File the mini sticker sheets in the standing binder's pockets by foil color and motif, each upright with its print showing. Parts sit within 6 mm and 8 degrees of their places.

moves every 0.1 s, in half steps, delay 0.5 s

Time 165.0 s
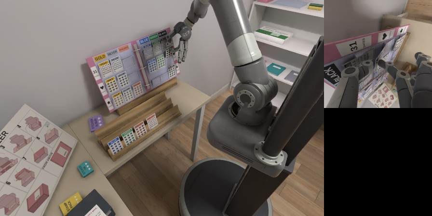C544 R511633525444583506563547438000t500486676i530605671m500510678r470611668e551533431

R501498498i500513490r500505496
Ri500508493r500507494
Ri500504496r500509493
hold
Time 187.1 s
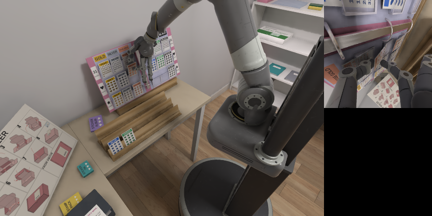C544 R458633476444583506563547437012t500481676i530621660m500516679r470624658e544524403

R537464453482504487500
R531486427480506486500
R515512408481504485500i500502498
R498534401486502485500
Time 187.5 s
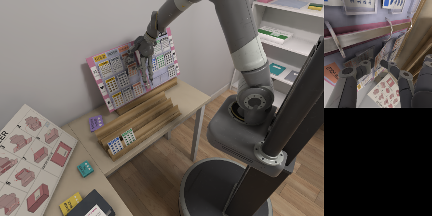C544 R458631476444583506562547437012t500481676i530624658m500516679r470624657e545523402

R488546402488500489500t500499500
R484548404490500490500
R484548404490500490500
R482548403490498490500
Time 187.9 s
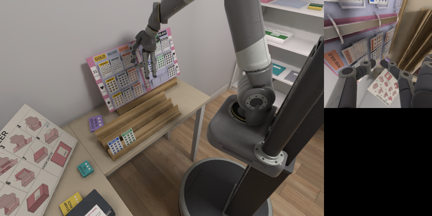C544 R464624466450587499563536431011t500482676i530623659m500516679r470624657e551519397

R484548404491498492500
R486548405491500492500
R484546404490500493500
R483548405488500492500
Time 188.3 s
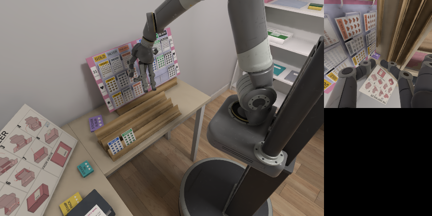C544 R462633445457590491565523428012t500481676i530623659m500516679r470624657e551519392

R482550407490500490500
R484554411491500492500
R486558418492498494500
R491560443493498495500
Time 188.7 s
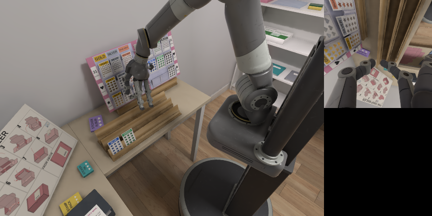C544 R458644423464592485566514426012t500481676i530623659m500516679r470624657e546520387

R496558471497500498500
R500540490
R500520500
R500506500
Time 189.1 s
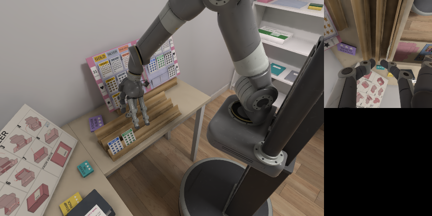C544 R454655402470593478567504426012t500481676i530623659m500516679r470624657e538524382

hold
R502500501
hold
hold
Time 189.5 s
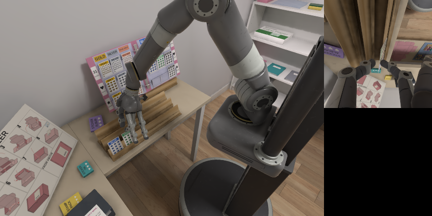C544 R453667394472593475567500426012t500481676i530623659m500516679r470624657e530529381

hold
R505516496
R512532494499500497500
R514538490
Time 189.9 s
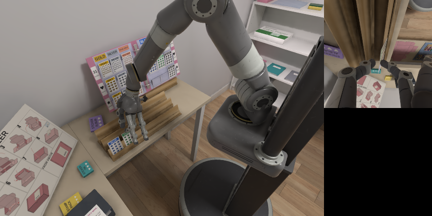C544 R453668394472593475567500426012t500481676i530623659m500516679r470624657e530529381

R511534488500500500500
R507520493
hold
R500500500
